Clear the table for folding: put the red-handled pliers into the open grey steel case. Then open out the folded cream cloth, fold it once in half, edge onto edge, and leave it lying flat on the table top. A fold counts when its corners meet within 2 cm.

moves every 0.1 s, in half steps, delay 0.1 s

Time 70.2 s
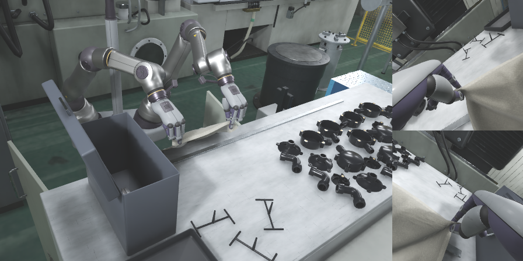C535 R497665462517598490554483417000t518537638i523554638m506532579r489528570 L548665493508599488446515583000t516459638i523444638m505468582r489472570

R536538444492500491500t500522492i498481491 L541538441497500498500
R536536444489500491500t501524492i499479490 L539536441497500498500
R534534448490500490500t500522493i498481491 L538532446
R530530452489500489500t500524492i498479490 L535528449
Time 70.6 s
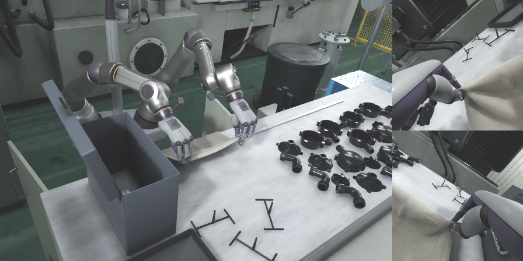C535 R505673450523596484552474419000t518537638i523554638m506532579r489528570 L557673480509599486446516583000t516458638i523444638m506468582r489472570

R529526457486500486500t500522493i498481491 L533526452
R527524460486500486500t501523492i498479490 L530522455
R525520461487500484500t501524491i498478489 L529518457
R524520460487500484500 L529518460
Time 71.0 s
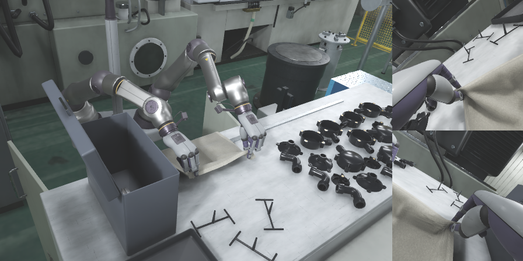C535 R511678441531592476550463421000t518538638i523555638m506532579r489528570 L563678471509599486447516583000t516458638i523444638m505468582r489472570

R525520461485500483500 L529518460
R523518465486502486500 L526516464
R513510464492504494500 L518512474
R509502476500502500500 L512506484
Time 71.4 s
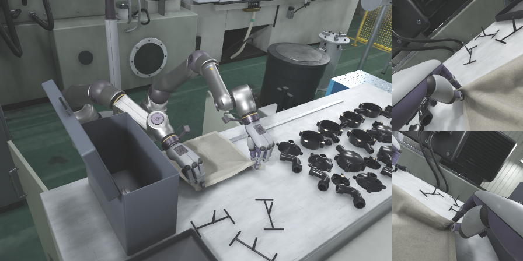C535 R516682433540585466544450426000t518538638i523555638m505532579r489528570 L569682462509599486447517583000t516458638i523444638m505468582r489472570

R511506496505496504500t500519494i498482492 L507504491498500499500
Rt500521493i498480491 L504502495
R503500502t501523492i498478490
Rt500518494i499484493
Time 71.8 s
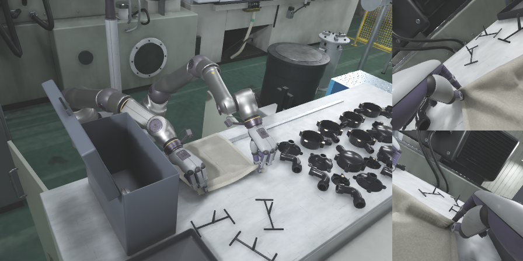C535 R518684430539586468546452425000t518538638i523555638m506532579r489528570 L571683460509598485447517583000t516458638i523444638m506468582r489472570

R502500501t499513496i499489495
hold
Rt500513496 Lt503474490
Rt500508497i500495498m500500503r500500504 Lt503482493i499514493m500500501r500500504
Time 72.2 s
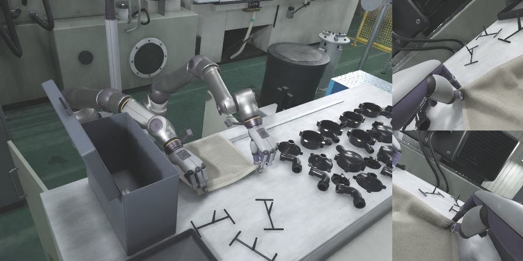C535 R518684430539586468546452425000t518537638i523555638m506532579r489528570 L571683460509598485447517583000t516458638i523444638m505468582r489472570

Rt499498499i501510501m500501512r500501510 Lt501501498i501493500m500499508r500499510
Rt499490499i501515500m500503512r500502515 Lt502510498i502482500m500497513r500499514
Rt499487500i502521501m500502509r500503514 Lt501515499i502479501m500498509r500499512
Ri502516499m500503510 Lt499518500i501483499r500498509
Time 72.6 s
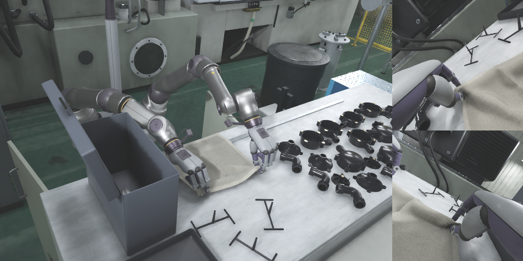C535 R518683430539586468546452425004t517531637i524569639m505534590r489529584 L571683460509598485447517583002t518466637i524429639m505466592r489471584

Rt500493500i501508499m500502508 Lt499510500i501493499m500498507
Rt500494500i500502499 Lt500504500i500499499m500498506
Rt500494500 Li500501500
hold
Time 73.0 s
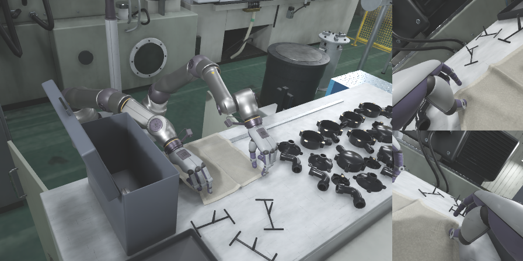C535 R518683430539586468546452425014t517527636i525577638m506536598r489531588 L571683460509598485447517583016t517475637i525423638m505464598r489470588

Rt499494500
R500494500498500499500t499494501 L500492500
R498484499498502496500 L499482502
R494472498495502493500 L498474503500498500500
R495470503492502491500t500502500 L496470505
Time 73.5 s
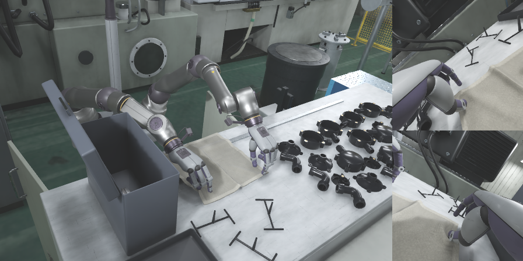C535 R518681430540585467544450425019t516521637i525577638m505536598r489531588 L570681460509598485447517583016t517475637i525423638m505464598r489470588

R495470509493500489500t501504500 L496468505498498499500
R491472521502504494500 L488468519499492502500
R477466533514514498500 L473468540498484506500
R462468551526524500500t500501500 L458472563497474510500
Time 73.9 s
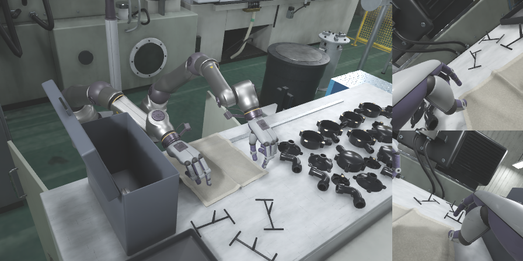C535 R516674433543583464539447425016t517524637i525577638m506536598r489531588 L568674463509598485442517580016t517475637i525423638m506464598r489470588

R448482563534534502500 L445482579496466515500
R439490574537540501500 L437490590496462518500
R438498578537540501500 L437496593496460518500
R435504579536542500500 L436504594496460518500
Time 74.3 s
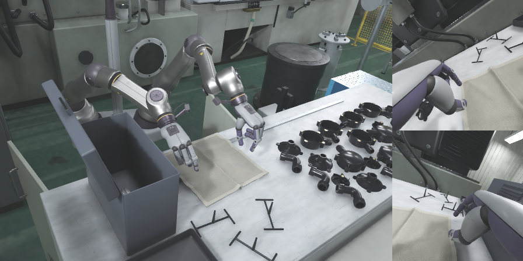C535 R504670448537590475516468407015t517525637i525577638m506536598r489531588 L556670481503599483422513561016t517475637i525423638m506464598r489470588

R434510580534544499500 L436512597495458519500
R435514576532542498500 L438516594496458518500
R437516573531540496500 L440518593496460518500
R450514560525532497500 L450514576498468516500
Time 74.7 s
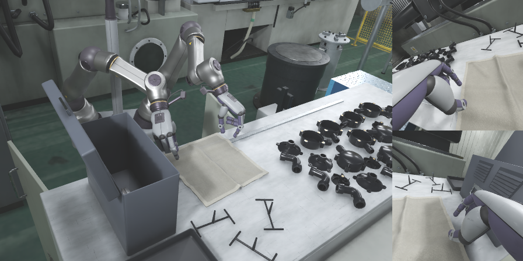C535 R490673466534593487485492401015t517525637i525577638m505536598r489531588 L542672502497598478406504534016t517475637i525423638m505464598r489470588

R467510542518522499500 L468510551500478510500
R480508522512514501500 L482508526501488506500
hold
L499502502
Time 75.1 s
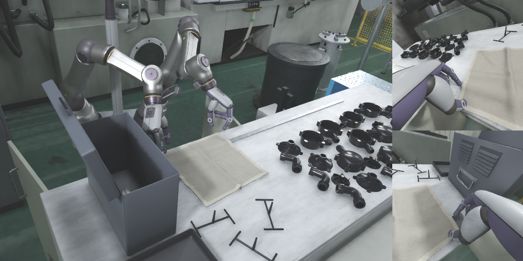C535 R483675474534594493470503405015t517525637i525577638m506536598r489531588 L536674512494597476402499520016t517475637i525423638m505464598r489470588

L500500500502500501500
hold
R500500500
R500506503500502500500 L500508500
